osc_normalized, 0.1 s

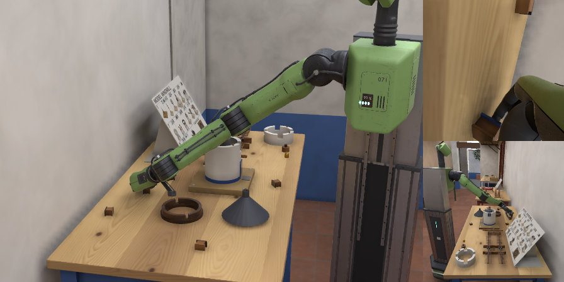R 194 -742 827, -81 -33 -49, 49 -84 -24, 15, tips 15 25 124, 15 68 125, 7 43 74, -10 40 66. Base. Camera 1703 291 1643, -84 -43 -34, -45 89 0

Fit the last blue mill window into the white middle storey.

[0.000, 0.000, 0.000, 0.000, 0.000, 0.000, 0.80, 0.000, 0.007, 0.000, 0.000, -0.012, 0.000, 0.000, 0.000, 0.000, 0.000, 0.000, 0.000, 0.000, 0.000, 0.000]
